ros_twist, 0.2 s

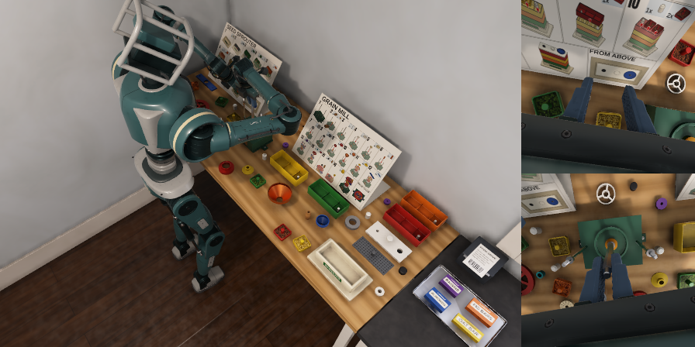R 422 -13 225, 21 3 -98, 12 -99 -1, 10. L 490 170 144, 52 -1 -85, -2 -100 0, 39. Base. Camera -331 -1024 1371, 38 48 -79, 78 -62 0

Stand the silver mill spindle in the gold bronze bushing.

right_twist: {linear: {x: -0.003, y: 0.003, z: -0.026}, angular: {x: 0.00, y: 0.00, z: 0.00}}
right_gripper: {position: 0.000}
left_twist: {linear: {x: 0.000, y: 0.000, z: 0.000}, angular: {x: 0.00, y: 0.00, z: 0.00}}
left_gripper: {position: 0.039}
cmd_vel: {linear: {x: 0.000, y: 0.000}, angular: {z: 0.00}}
